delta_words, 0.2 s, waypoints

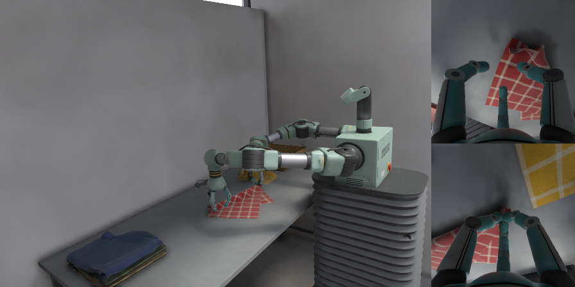R 197 681 1743, 0 100 0, 99 0 -15, 1, tips 0 -9 146, 7 3 145, -7 6 146. L -43 648 1404, 0 100 0, -59 0 80, 56, tips 0 36 147, 31 -18 146, -32 -18 146. Base. Camera 1492, -2 24 97, 100 8 0

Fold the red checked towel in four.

R right 0 tipaway 0 open 43t500532475i463480464m536477461 L right 35 up 6 near 6 ccw 12 open 1t500500500i500500500m500500500 B500500500
